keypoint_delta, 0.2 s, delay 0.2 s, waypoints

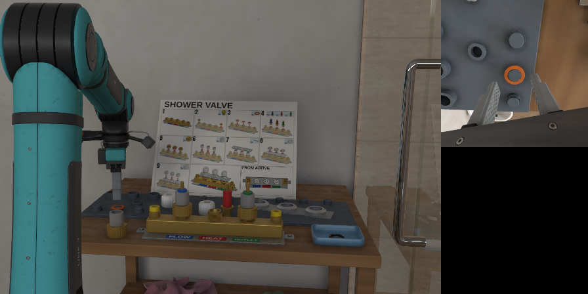R -262 363 1285, 0 100 0, 17 0 -99, 45. Camera 421, 0 19 98, 100 -1 0

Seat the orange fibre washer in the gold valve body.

R501530500500500495498500504
